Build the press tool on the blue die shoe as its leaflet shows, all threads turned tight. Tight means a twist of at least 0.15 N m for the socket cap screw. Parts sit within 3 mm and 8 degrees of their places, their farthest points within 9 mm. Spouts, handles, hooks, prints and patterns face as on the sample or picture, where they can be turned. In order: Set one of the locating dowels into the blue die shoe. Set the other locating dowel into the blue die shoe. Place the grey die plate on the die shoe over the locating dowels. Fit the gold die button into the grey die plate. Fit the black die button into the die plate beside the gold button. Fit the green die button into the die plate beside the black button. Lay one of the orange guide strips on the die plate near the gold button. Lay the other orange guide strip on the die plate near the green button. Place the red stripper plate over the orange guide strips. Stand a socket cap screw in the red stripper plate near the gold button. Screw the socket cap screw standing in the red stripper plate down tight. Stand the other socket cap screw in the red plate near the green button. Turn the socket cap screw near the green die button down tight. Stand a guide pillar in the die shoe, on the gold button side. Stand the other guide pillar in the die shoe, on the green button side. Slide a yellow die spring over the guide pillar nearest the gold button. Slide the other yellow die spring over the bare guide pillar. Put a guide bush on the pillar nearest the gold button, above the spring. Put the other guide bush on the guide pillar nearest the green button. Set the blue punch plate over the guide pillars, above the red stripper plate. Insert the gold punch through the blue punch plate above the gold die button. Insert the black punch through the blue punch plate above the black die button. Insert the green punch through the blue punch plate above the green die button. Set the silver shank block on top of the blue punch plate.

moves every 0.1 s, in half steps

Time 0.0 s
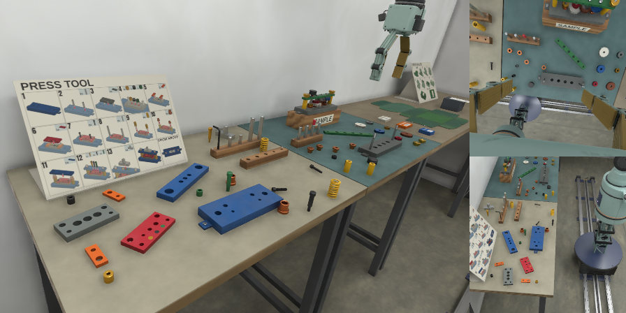C524 R646539536500600500574500567176e672367460

hold
R500490500
R500476500
R500456500
R500438500
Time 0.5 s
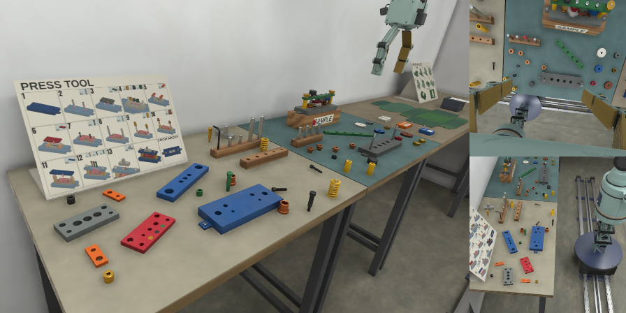C524 R646532536500600500574500567176e673365457

R500438500
R500452500
R500476500
hold
hold
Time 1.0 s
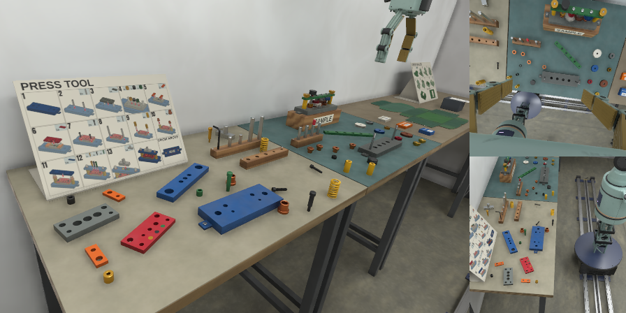C524 R646524536500600500574500567176e675361451

hold
hold
B500503505
B500509516
B500519532
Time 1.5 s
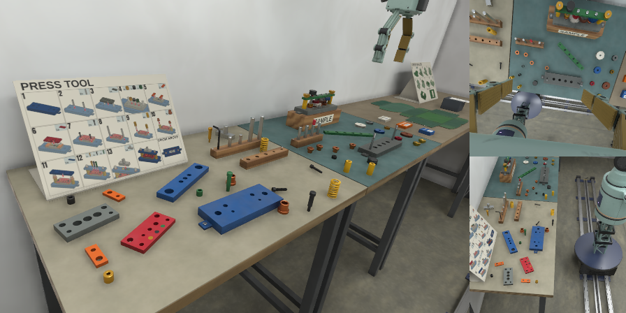C524 R640524533499600500572501569176e673362450

B501528548
B502536561
B503541569
B505543573
B508542573
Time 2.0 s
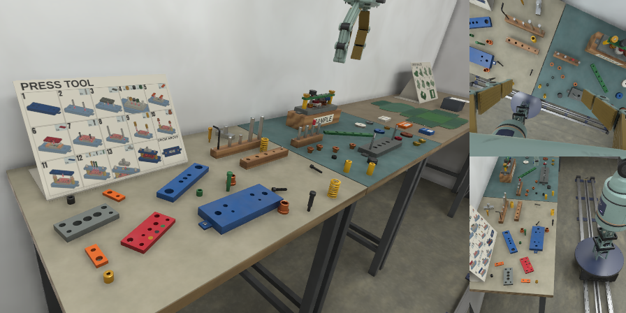C524 R590524500501600500555500584176e643362429

B510539569
B510534561
B509527550
B508518536
B505509519
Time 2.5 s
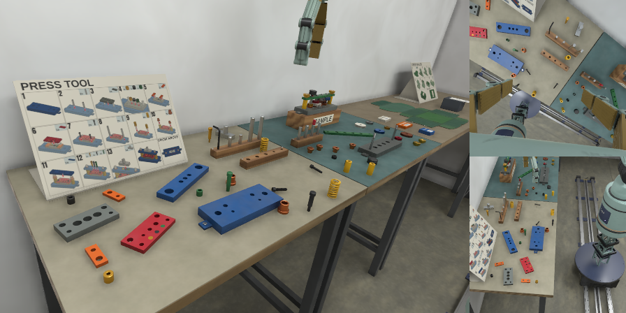C524 R554524470501600501538498592176e617362407

hold
hold
hold
hold
hold
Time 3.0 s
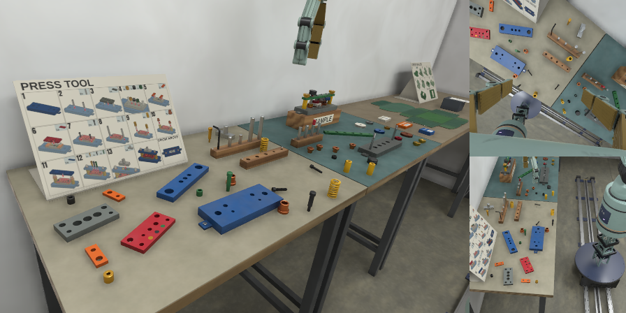C524 R554524470500600500538500592176e617362407

hold
R500508500e500508500
R500520500e500520500
R500532500e500532500
R500542500e498540500
R500552500e494546503
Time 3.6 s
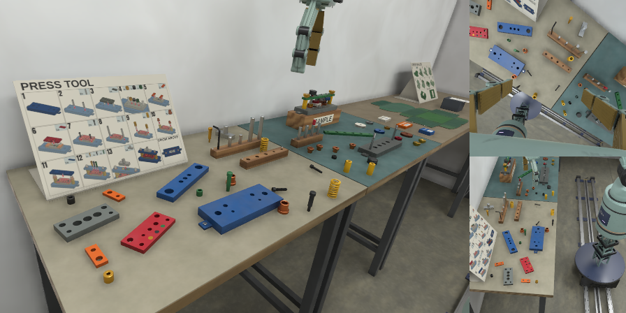C524 R554530470500600500538500592176e616367407

R500554500e496546503
R500546500e498544500
R502540498e500542498
R500542500e500542498
R500544500e500544500
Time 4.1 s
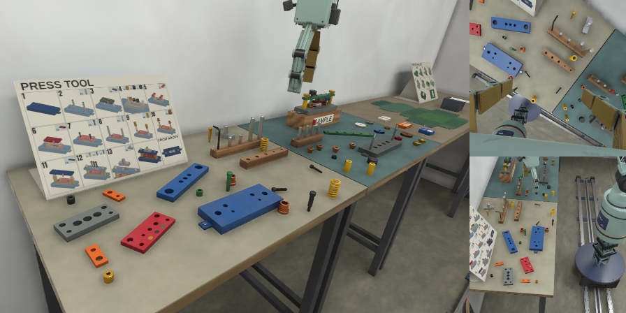C524 R554542470500600500538500592176e616379407

R500544500e500544500
R500544500e500544500
R500542500e500542498
R500542500e500542498
R500542500e500542498
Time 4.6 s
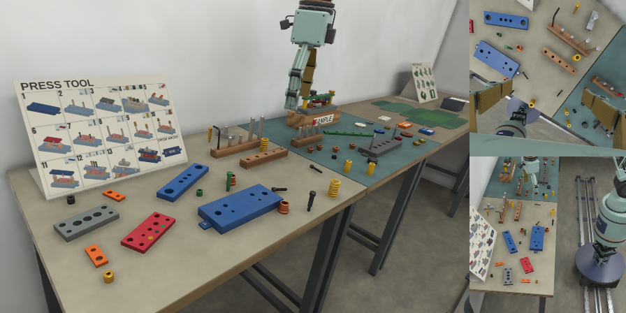C524 R554554470500600500538500592176e616390407

R500542500e500542498
R500540500e500542498
R500540500e502542498
R500536500e503542495
R500524500e505532493
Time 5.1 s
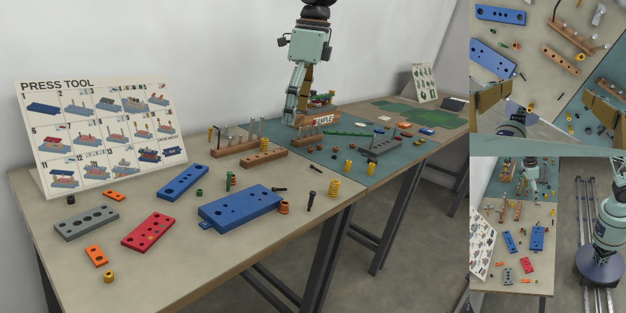C524 R554564470500600500538500592176e616401407

R500508500
hold
hold
hold
hold
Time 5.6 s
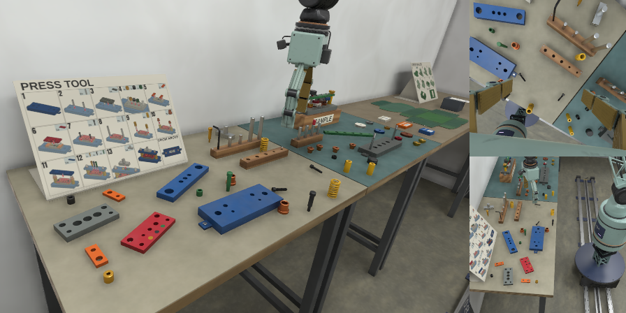C524 R554565470500600500538500592176e617403406

R493490505500498500500
R478482513500496500460
R452490531500490500460
R427510544500484500460
R411530557500480500460
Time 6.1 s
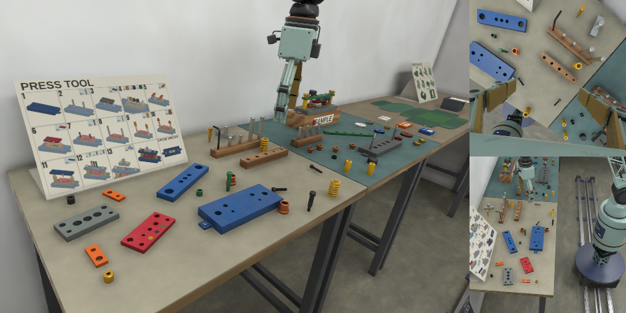C524 R545564476500600500532500595155e611407410

R407540557500480500460
R405546559502480502460
R405550559502480502460
R409554557503482504460
R413558554503482504460
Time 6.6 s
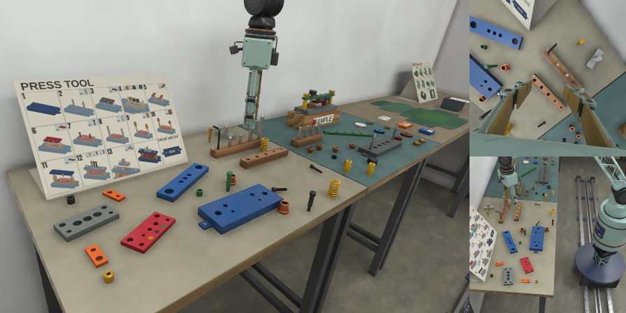C524 R521575491502600499514501599082e591424425

R429556544503484504460
R446554534505488503460
R470542518505494505500
R489528506
R500514500
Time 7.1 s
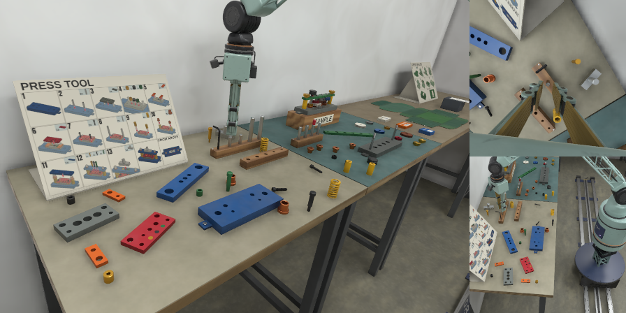C524 R510586498501600500506500600028e581436432

hold
R500502500
hold
hold
hold
hold
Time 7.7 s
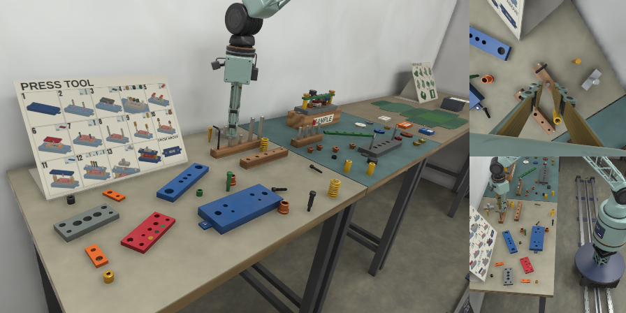C524 R510587498500600500506500600028e582435432

R500500502
hold
hold
hold
R498518498
R498536498
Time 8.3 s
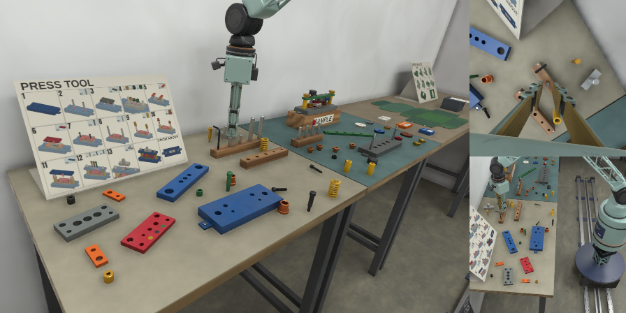C524 R510588498500600500506500600028e581436433

R498542500
R498532500
R500516500
hold
R500500500
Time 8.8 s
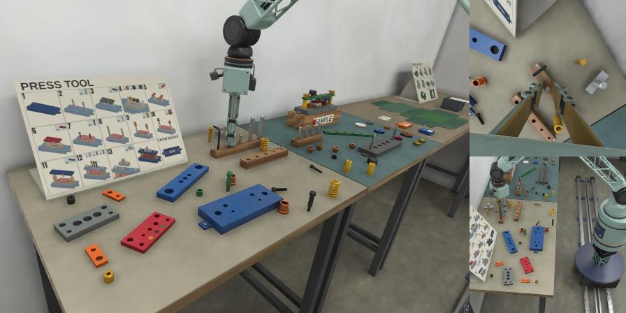C524 R509595498500600500506500600028e579439434

R500500500500500500472
hold
R500500500
hold
hold
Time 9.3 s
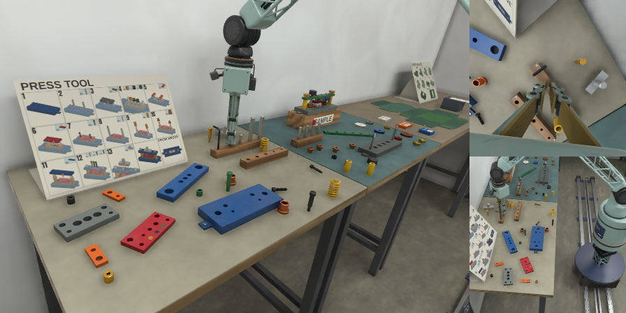C524 R509595498500600500506500600011e579439434

hold
hold
hold
hold
hold
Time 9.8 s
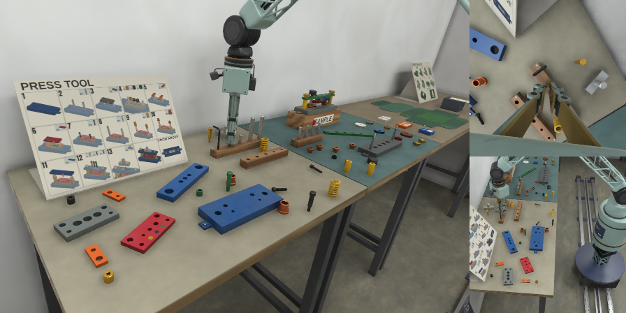C524 R509595498500600500506500600009e579439434

R500482500
R500464498
R501446494
R500442482500496500500
R500448441500490498500
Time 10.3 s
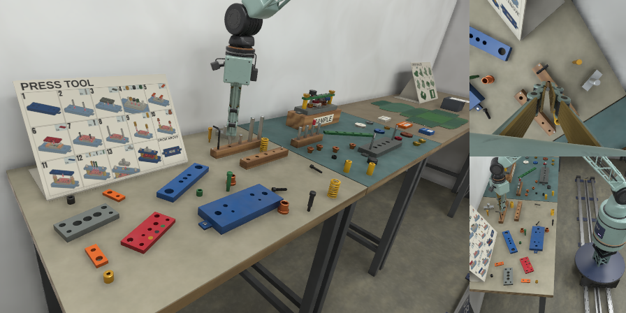C524 R509586496500600501505499600009e582434431

R498462399500484498500
R499476375500480498500
R498484369498478498500
R500492367496476499500
R500494367496478499500
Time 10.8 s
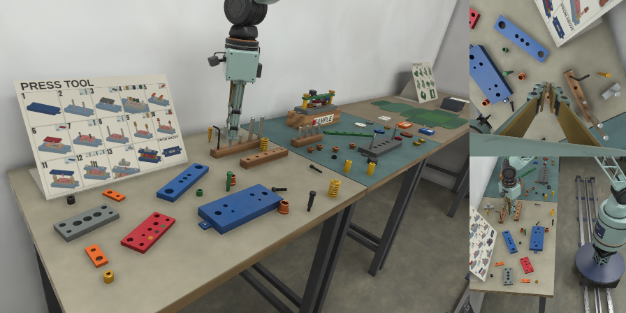C524 R509579466500600502487498599009e585421412

R500494367496478499500
R498494367494478499500
R498496367494478499500
R498498367496478499500
R498508367496476499500
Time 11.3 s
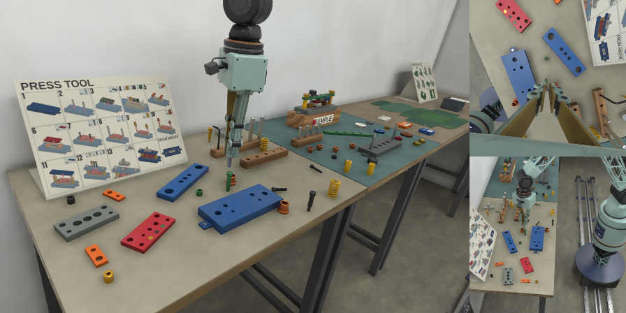C524 R509578432500600502468498595009e587413393

R499520373496478499500
R500540397494482499500
R500554427494488501500
R499552464494494501500
R498538486
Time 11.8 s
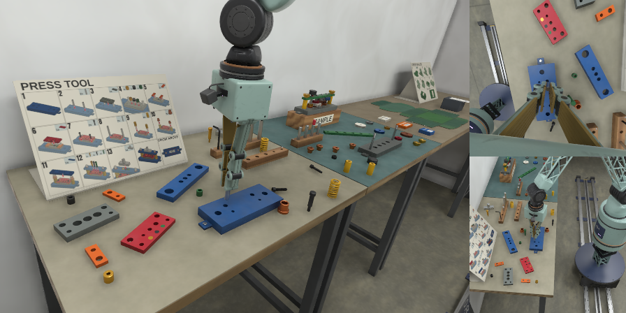C524 R509588408500600501455499589009e582414383

R498518500
hold
hold
hold
hold
hold
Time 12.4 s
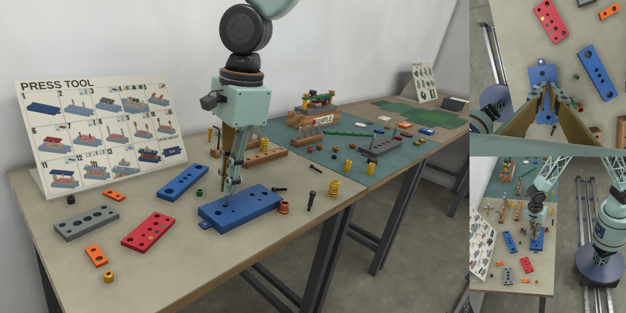C524 R509590408500600500455500589009e580415384

hold
R500502500
R500504500502500500500
R500508500
R500512500
R500518500
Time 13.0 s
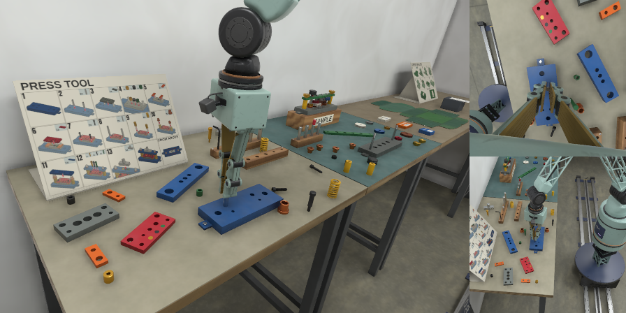C524 R509592408500600501455499589009e579415384

R500524500
R500532500500500500500
R500536500
R502542500
R502546500
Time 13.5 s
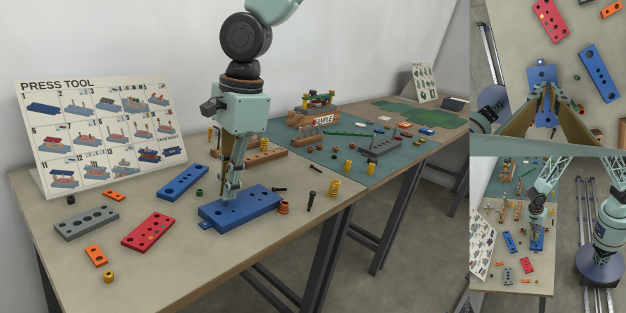C524 R509594408499600501455499589009e578416384

R500550500
R500546500
hold
R502536500
R502520500
R502506500
